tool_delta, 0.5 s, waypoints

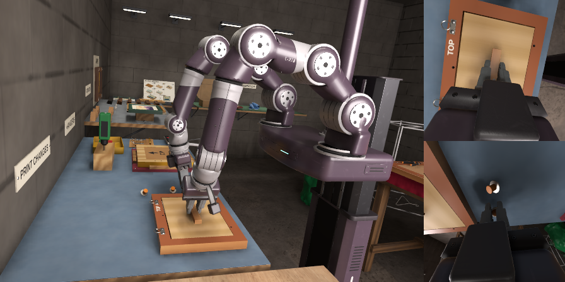R -58 397 1006, 21 98 7, -35 1 94, 13. L -15 389 809, -14 85 51, 97 0 26, 19. Base. Camera 1310, 2 22 97, 100 -10 0

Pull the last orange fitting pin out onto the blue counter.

R502501514500500500487 L499501504500499498481 B500500500
